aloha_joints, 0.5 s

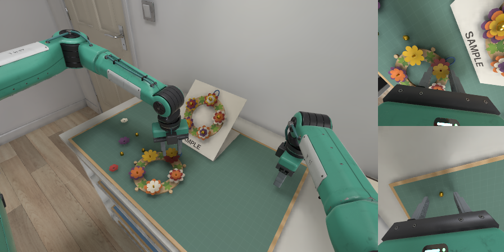R joints 84 32 -93 64 -92 82 -60, 744 -263 49, 0 0 -100, -100 -4 0, 64. L joints 91 25 -103 102 88 -78 -46, 549 56 62, 0 1 -100, 84 -55 0, 42. Torso joints 610. Base. Camera 266 -315 574, 53 54 -65, 72 -70 1
[1.589, 0.440, -1.792, 1.777, 1.532, -1.361, -0.808, 0.39, 1.462, 0.554, -1.616, 1.118, -1.613, 1.433, -1.039, 0.58, 0.610, 0.000, 0.000, 0.000]

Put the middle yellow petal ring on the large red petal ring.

[1.577, 0.438, -1.795, 1.768, 1.531, -1.356, -0.816, 0.38, 1.462, 0.554, -1.616, 1.118, -1.613, 1.433, -1.039, 0.58, 0.610, 0.000, 0.000, 0.000]
